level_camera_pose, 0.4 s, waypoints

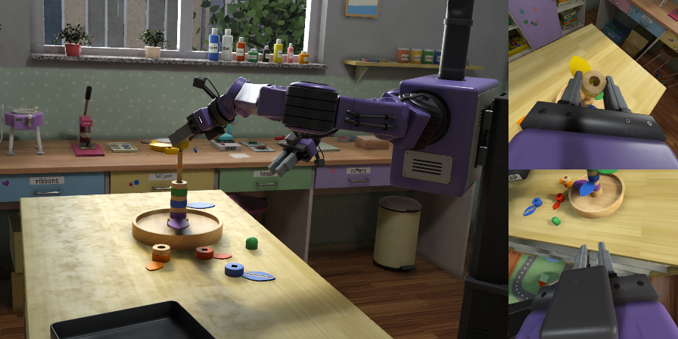R 87 402 1723, -62 58 -53, -65 0 76, 20. L -164 293 1542, -72 57 40, 49 0 87, 41. Camera 543, 1 23 97, 100 -6 0
R522600681438558447435500576020 L459573635428557540549500587041

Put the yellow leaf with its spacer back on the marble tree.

L459582635429557540549500587036
